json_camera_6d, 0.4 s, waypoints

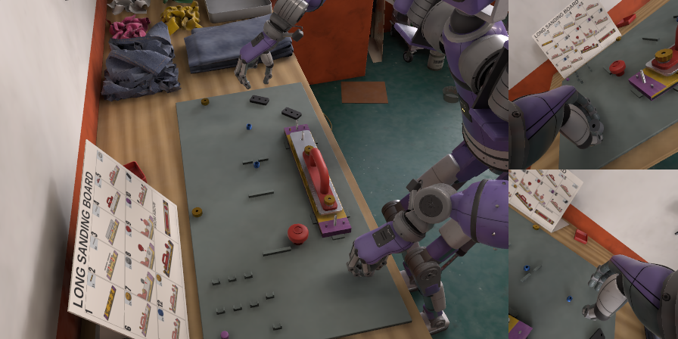R 7 -247 1335, 6 72 69, -98 18 -9, 37, tips 15 21 125, 24 72 125, 6 73 126, -10 40 66. L 244 208 1018, 6 71 70, 98 -17 8, 21, tips 15 -28 124, 24 -63 125, 6 -64 125, -10 -40 59. Base. Camera 915, -7 -71 -70
{"right": {"position": [0.007, -0.247, 1.335], "rotation": [0.188, 0.673, -0.715, -0.980, 0.177, -0.092], "gripper": 0.037, "thumb": [0.015, 0.021, 0.125], "index": [0.024, 0.072, 0.125], "middle": [0.006, 0.073, 0.126], "ring": [-0.010, 0.040, 0.066]}, "left": {"position": [0.244, 0.208, 1.018], "rotation": [-0.178, -0.681, 0.711, 0.982, -0.169, 0.084], "gripper": 0.021, "thumb": [0.015, -0.028, 0.124], "index": [0.024, -0.063, 0.125], "middle": [0.006, -0.064, 0.125], "ring": [-0.010, -0.040, 0.059]}, "base": [0.000, 0.000, 0.000]}

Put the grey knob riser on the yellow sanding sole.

{"right": {"position": [0.006, -0.246, 1.335], "rotation": [0.188, 0.673, -0.715, -0.980, 0.177, -0.092], "gripper": 0.037, "thumb": [0.014, 0.021, 0.125], "index": [0.024, 0.073, 0.126], "middle": [0.006, 0.072, 0.125], "ring": [-0.010, 0.040, 0.066]}, "left": {"position": [0.243, 0.198, 1.008], "rotation": [-0.178, -0.681, 0.711, 0.982, -0.170, 0.083], "gripper": 0.005, "thumb": [0.016, -0.040, 0.121], "index": [0.023, -0.056, 0.123], "middle": [0.006, -0.059, 0.123], "ring": [-0.010, -0.042, 0.057]}, "base": [0.000, 0.000, 0.000]}
